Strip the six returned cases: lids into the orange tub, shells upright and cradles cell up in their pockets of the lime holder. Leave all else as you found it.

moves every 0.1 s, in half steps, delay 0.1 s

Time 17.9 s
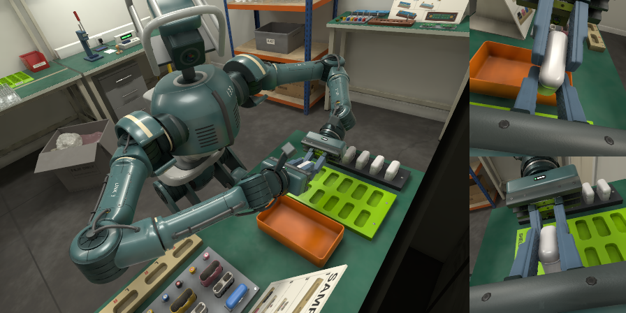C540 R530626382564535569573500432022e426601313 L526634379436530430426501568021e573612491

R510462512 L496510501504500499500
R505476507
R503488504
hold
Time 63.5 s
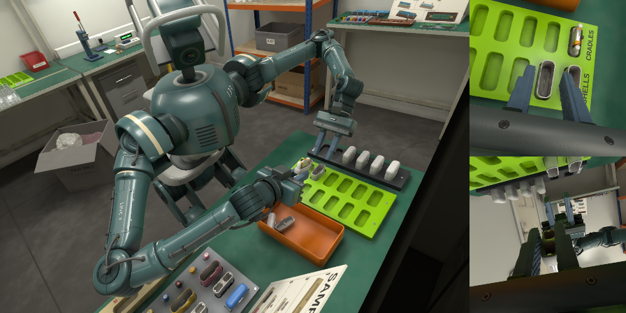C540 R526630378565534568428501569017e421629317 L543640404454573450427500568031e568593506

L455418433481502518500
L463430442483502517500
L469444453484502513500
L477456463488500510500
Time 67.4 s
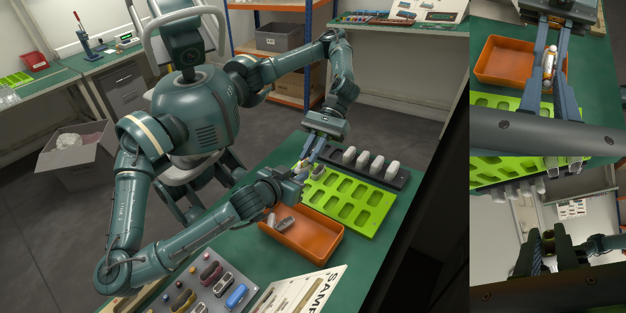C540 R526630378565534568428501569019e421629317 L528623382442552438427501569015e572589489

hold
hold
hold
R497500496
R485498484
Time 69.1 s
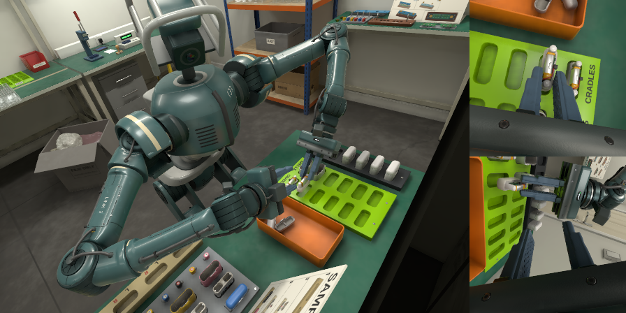C540 R518625369565534568492414551036e409618315 L530649392458579454426500568015e572584485

hold
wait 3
L498498500
hold
hold
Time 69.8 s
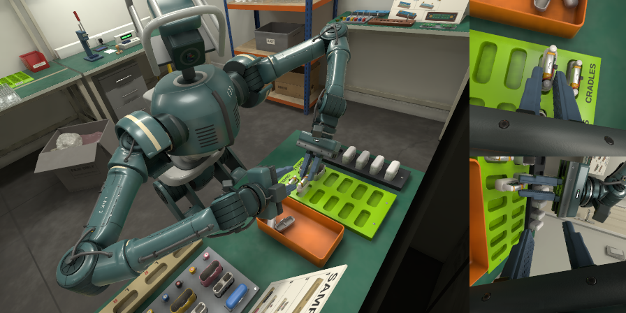C540 R518625369565534568494413550036e409618315 L530649392459579455426500568015e572583485

hold
R498496498530514529500 L502512500498498502500
R498490498557530559500 L504524501496498503500
R499486496570538575500e497466496 L505532503e502508500
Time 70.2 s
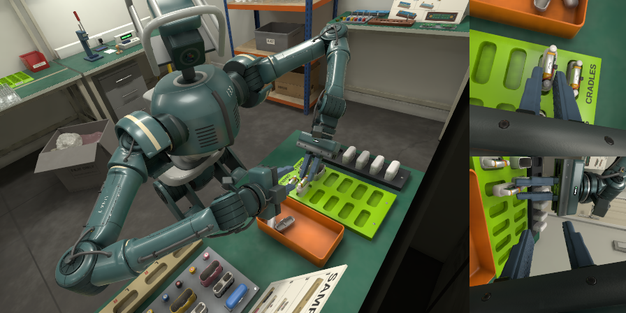C540 R517624369565533568508408538036e409617314 L530651392458578454426500567015e572584485

R498486498571538577500e497464496 L502532502e503506493
R497486496572538574500e493468497 L500524500
R498488498567536569500e498470498 L500516500500500500514
R500492498545522545500 L500508500
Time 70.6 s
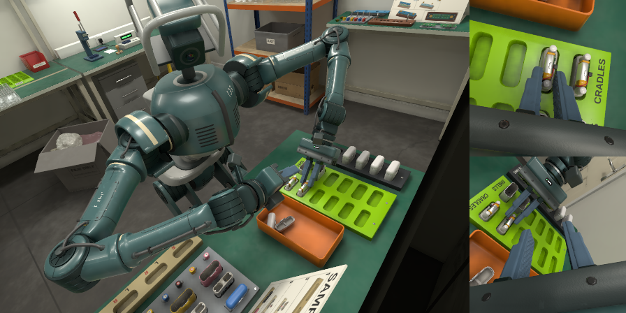C540 R517622368566534567559421482036e408611314 L530656392458578453426500567015e573586484

R500496500517508517500
hold
hold
hold
R500496498528514530500 L507466507500500500504
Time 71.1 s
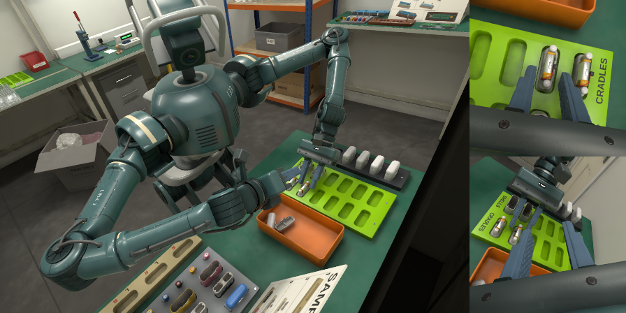C540 R517621368565534568567433468036e408608314 L530657392458578453426501567029e573587484

R497490496557530559500 L517436517
R497486496570538573500 L545432537
R498488498565534570500e496468501 L571450554502500500500e482512580
R500492500542522543500e498476500 L591476567e478522583
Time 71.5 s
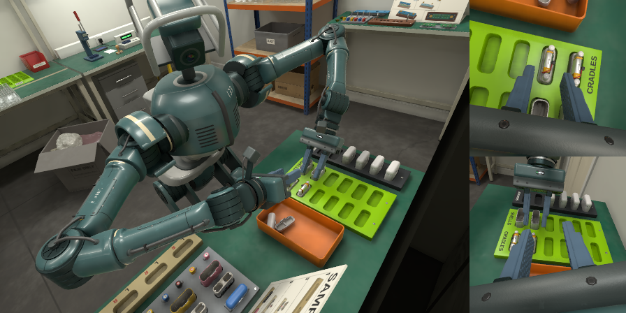C540 R517619368566534568575473440036e407605314 L535647396458578453426501567033e571586493

L600498569502500500500e478526571
R500500500503502504500 L604510571
L602510569
L591510565502500500500
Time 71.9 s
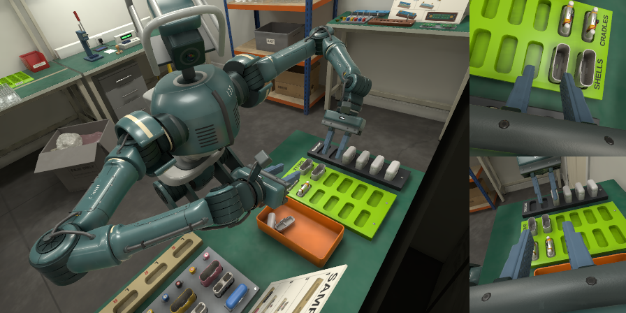C540 R517618368566534567572500430036e407602314 L555645410458578453426500567033e566591508

L577508555504502497500
L563508544
L548506532
L528504517
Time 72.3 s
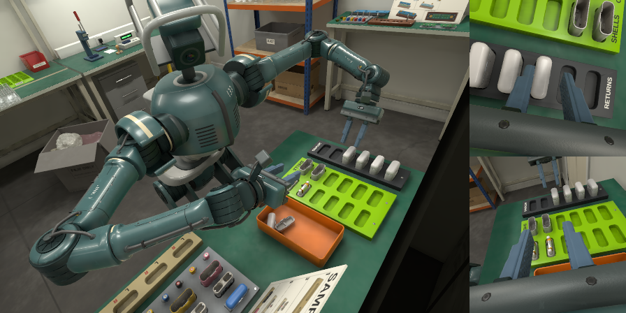C540 R517618368566534567572500430036e407602314 L571646421458579454426500568033e564595514

hold
L500500500
hold
L500504500
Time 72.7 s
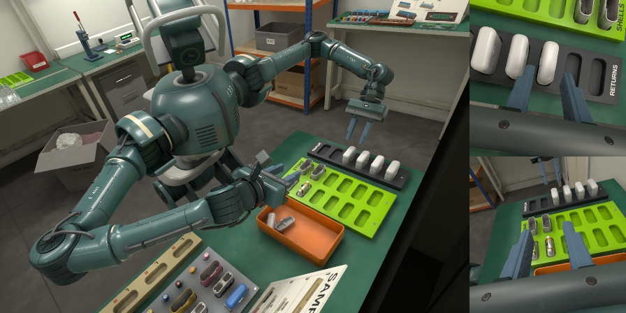C540 R517618368566534567572500430036e407602314 L575647424458579455426500568033e564596515

L497526496
L495548495
L493554493e506500489
L495542493
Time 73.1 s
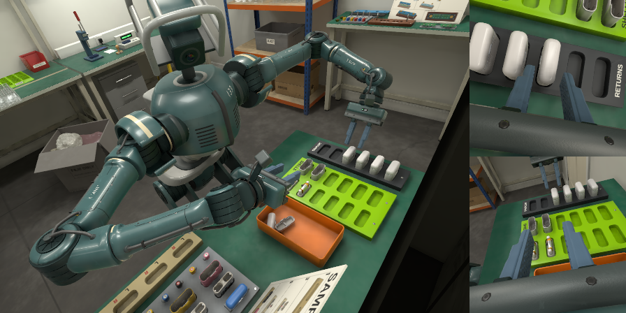C540 R517618368565534567572500430036e407602314 L574652423458579455426500568033e564597514

L497522496
L500510500500500500467
hold
L500498500
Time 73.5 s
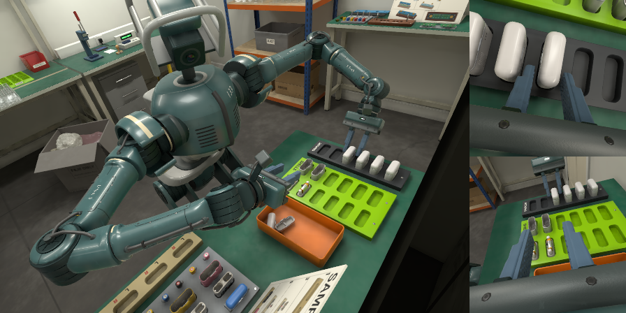C540 R517618368565534567572500430036e407602314 L573658422458579455426500568030e565597513

hold
hold
hold
R513508514500498500500 L500468500
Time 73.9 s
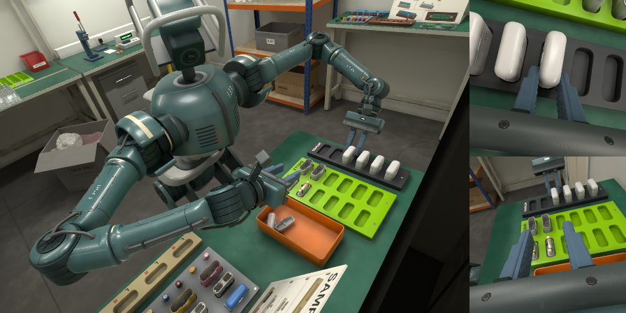C540 R517618368565534567572500430036e407602314 L573658422458579455427500568021e565597513

R521514525500496500500 L497434496
R518510521500496502500 L480416481496498503500
L456420461493500507500
L430442439488500510500
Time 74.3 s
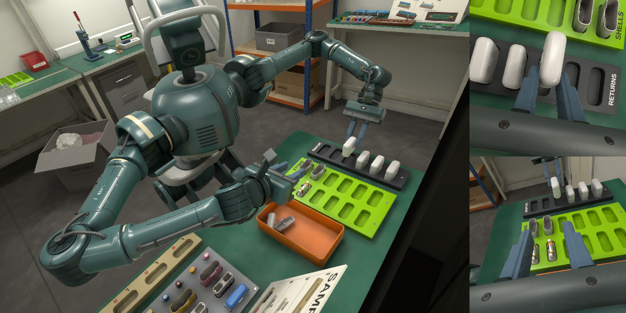C540 R520620371564534569573500432036e412602313 L571645420458578453426500567021e564595514

L413466422486502515500e515482469
L406482415484502515500e519482458
L405484413484500515500e520484454
L406484417482500515500e519488450
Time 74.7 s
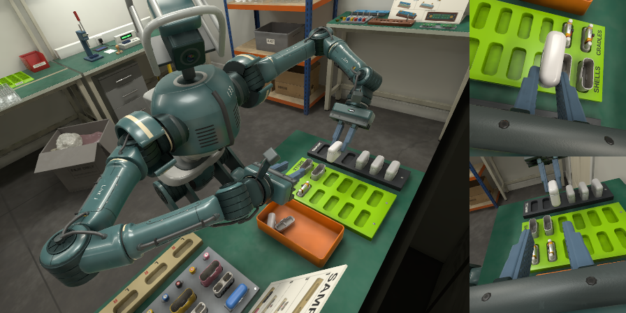C540 R520620371564534569573500432036e412602313 L553637404451569447427500568021e567591508

L411484421484500515500
L418486427486500513500
L430486437488500510500
L442488449490500510500
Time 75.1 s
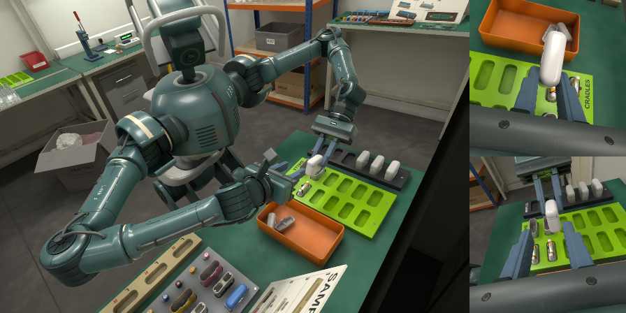C540 R520620371564534569573500432036e412602313 L535634389445559441427500568021e571589496

L456492461491500508500
L476496478
hold
hold
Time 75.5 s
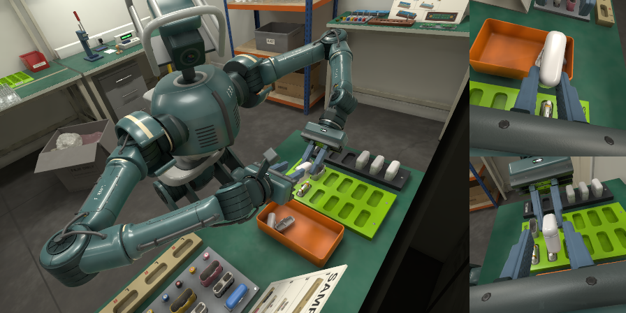C540 R520620371564534569573500432036e412602313 L528633382443553438427500568021e573589488

hold
L500500500
R502504502500500500497
R515516516
R528526530
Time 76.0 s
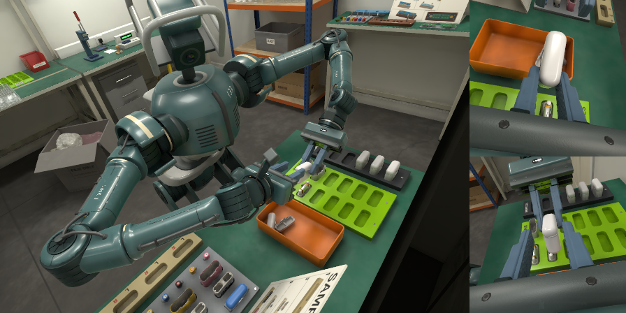C540 R520620372564534569573500432033e412602313 L528633382443553438427500568021e573589488

R535528538500502500500
R535524536
R530518531
R522512522
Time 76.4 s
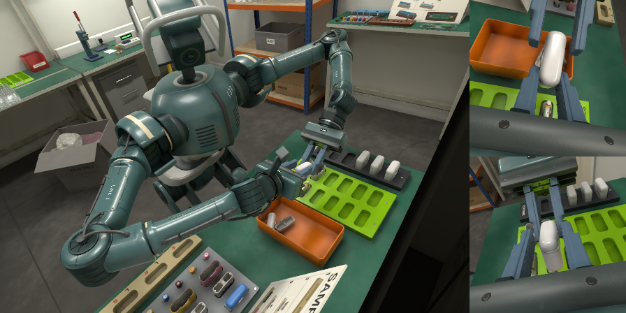C540 R527626379564534569573500432033e421603312 L528633382443553438427500568021e573589488

R512506512
R505502503500500500467
hold
hold
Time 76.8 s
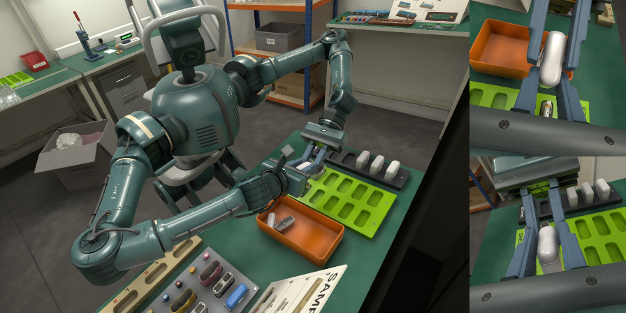C540 R529627382564534569573500432023e425603313 L528633382443553438427500568021e573589488

hold
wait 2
L500500500500500502510
L500500500500500502508
L500500500
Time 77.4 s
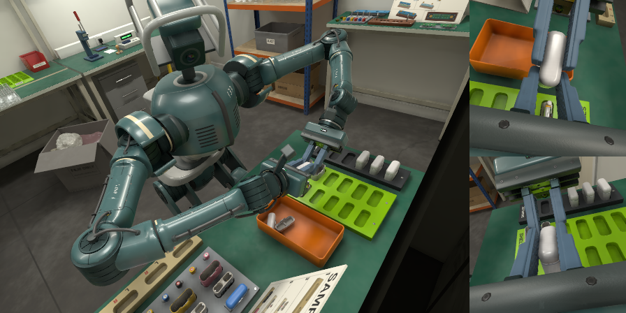C540 R529627381564534569573501432021e425603313 L528633382443553438427500568025e573589488

hold
L497502496495500505500
L492506491486500513500
L490510490480500522500
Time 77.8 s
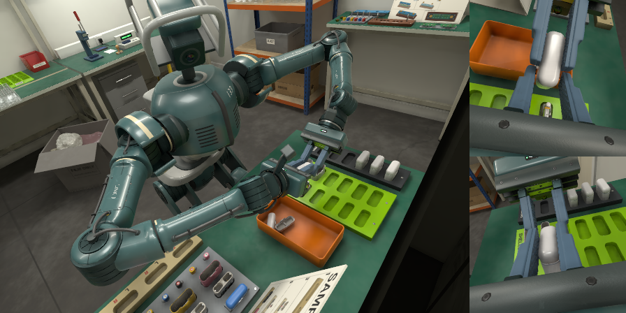C540 R529627381564534569573500432021e425603313 L528633381441550437427500568029e573590488

L488512490476500525500
L492510491481500520500e501554504
hold
L500500498496500503471
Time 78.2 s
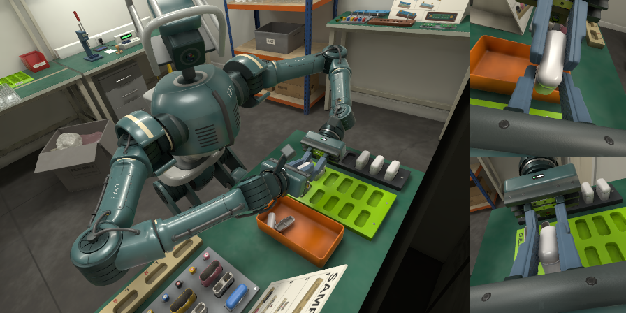C540 R529627381564534569573500432021e425603313 L526635379435532431427498568029e574603489

hold
L500500500500500500500
hold
hold
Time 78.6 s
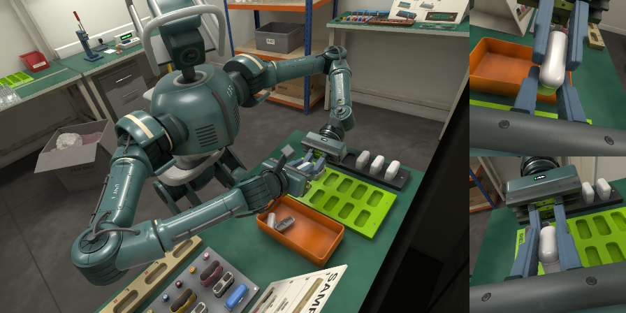C540 R529627382564534569573501432021e425603313 L526635379435531431427499568022e574604489

hold
R500498500
R502494502
R505486503
R507478507
R508468509
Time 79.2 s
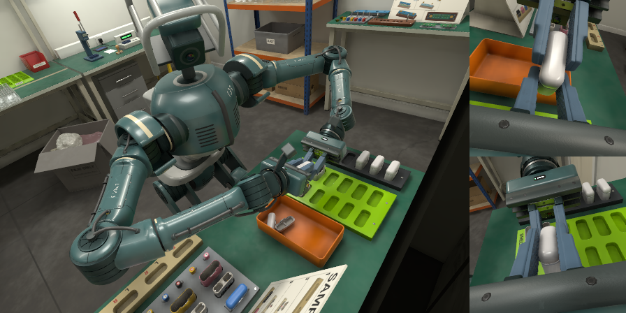C540 R529626382564535569573501432021e426602313 L526634379435530430427499568021e574604490

R510460510
R505476507e509478503
R503488504
hold
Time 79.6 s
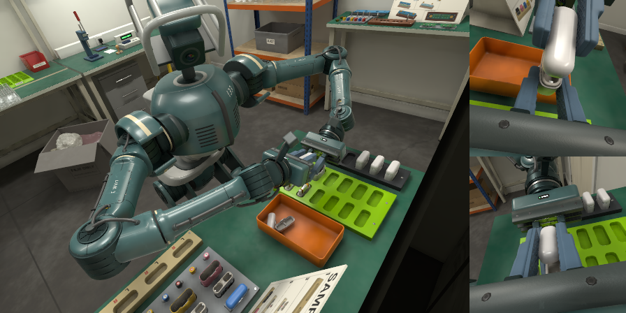C540 R531620383564534569573500432021e428598313 L526635379435531431427499568021e574604489

hold
hold
R479488465498500500500 L500500500
R457476429496500503500
R442472401493500505500
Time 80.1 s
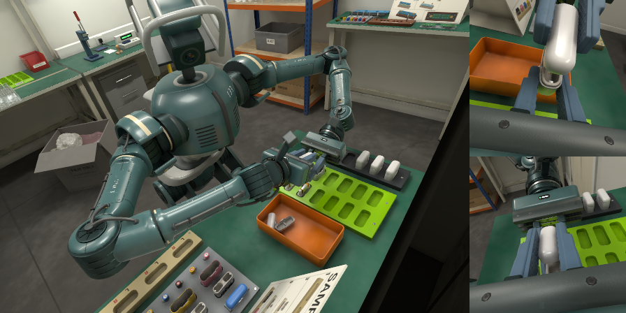C540 R530619381564535568573500432021e425598313 L526635379435531431427499568021e574604489

R441484399492500510500
R459534420484500515500e454496504
R481590449477500520500e492496501
R499626474474500525500e522498498
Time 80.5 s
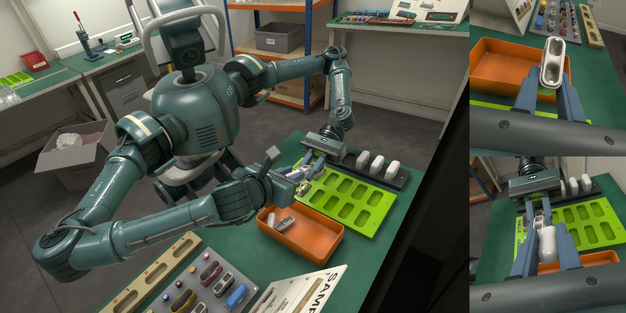C540 R519618362562543565573500431021e411598313 L525635379435531431427499568021e574604489

R508632490476500525500e542504497
R512622498477500520500e548504497
R510606498481500518500e544502498
R508582497484502515500
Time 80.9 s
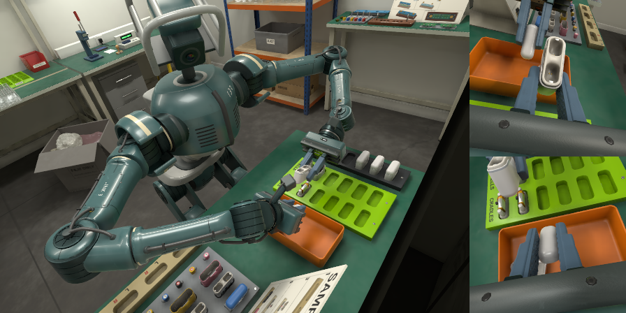C540 R520644359553563557573500432021e417599313 L526635379435531431427499568021e574604489

R504562497488502510510
R502536500493500505509
hold
hold
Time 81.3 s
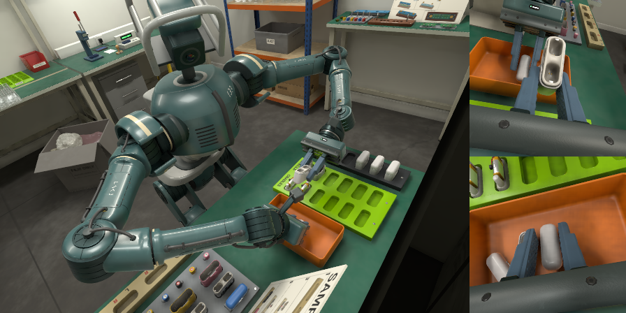C540 R521657358548572551573500431030e423600313 L526635379435531431427499568021e574604489

hold
hold
hold
hold
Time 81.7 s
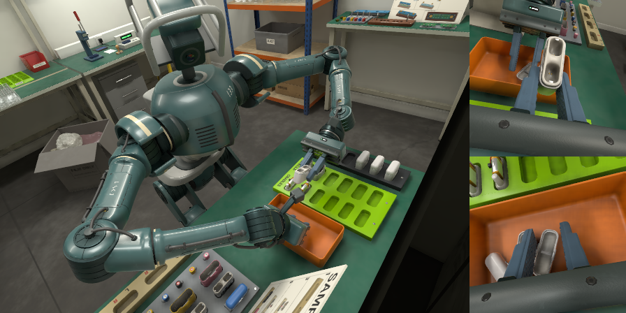C540 R521657358548572551573500432030e423600313 L526635379435531431427499568021e574604489

R496456501507500495500
R494408501514500487500
R490376502517500483500
R491372508519500482500e460482503
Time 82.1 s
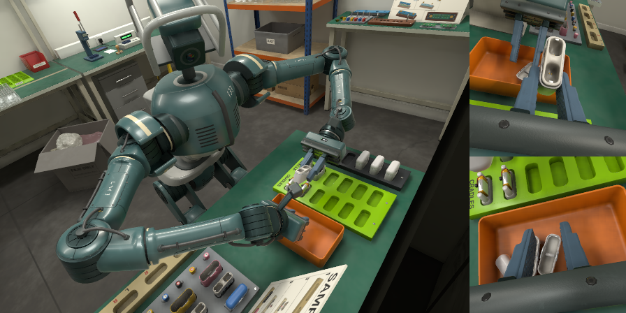C540 R520648358551567554573500431030e419599313 L526635379435531431427499568021e574604489

R499382529526498477500e468492502
R506404554532498474500
R510444567530498474500
R512472565524500477500
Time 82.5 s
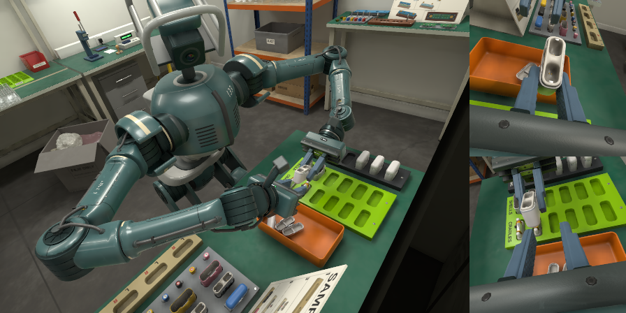C540 R520624364560548564573501432030e413598313 L526635379435531431427499568021e574604489

R509488541516500487500
R504496513507500495500
R500500502
hold
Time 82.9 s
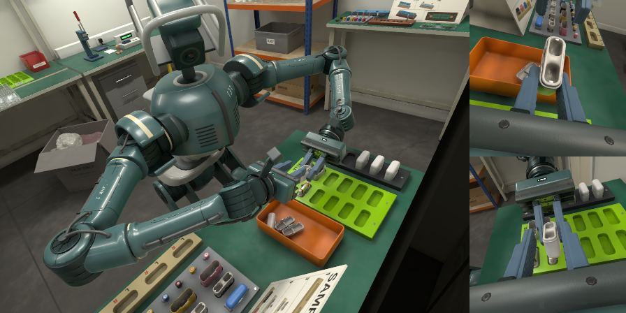C540 R521620373564534569573501432030e414602313 L526635379435531431427499568021e574604489

R503502504500500500490
R518512519
R533522537498500500500
R536524542
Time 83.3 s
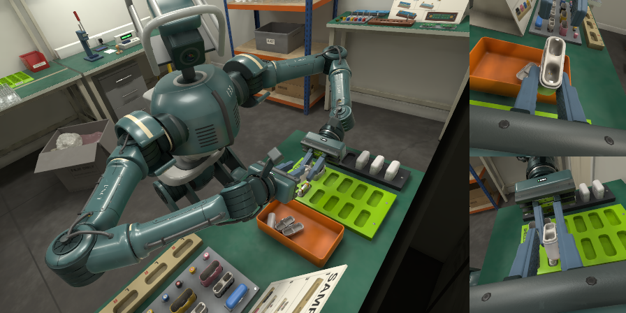C540 R523621374564533569573501432020e416602313 L526635379435531431427499568021e574604489

R528518534
R515514518
R505512503
R497512496
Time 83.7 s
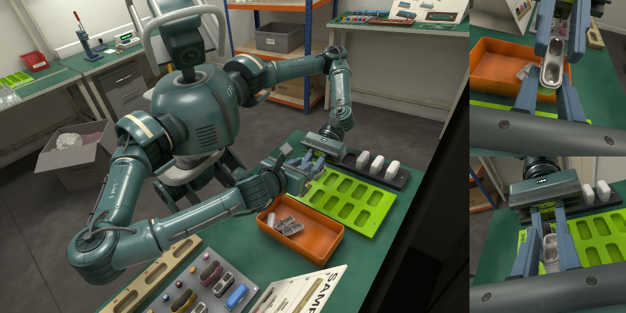C540 R529625381564534569573501432020e425602313 L526635379435531431427499568021e574604489

R497510496
R498506498500500498500
hold
hold
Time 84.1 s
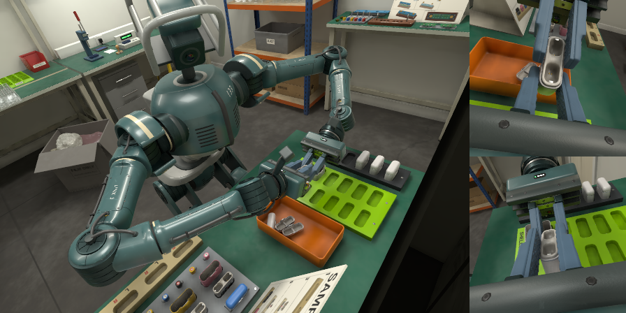C540 R528627381564534569573500432020e424603313 L526635379435532431427498568021e574604489

hold
R500502500500500500480
hold
hold
hold
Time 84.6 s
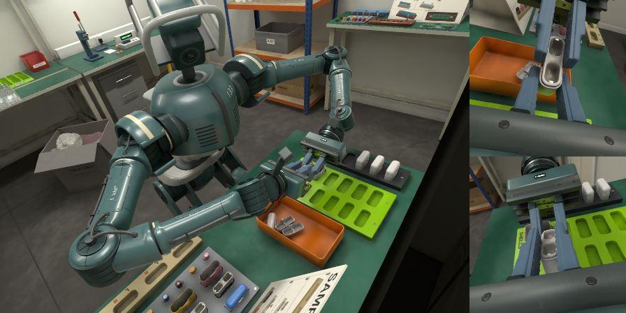C540 R528627381564533569573500432018e424604313 L526635379435532431427499568021e574603489

hold
hold
L500498500500500500510
L500498500500500500508
hold
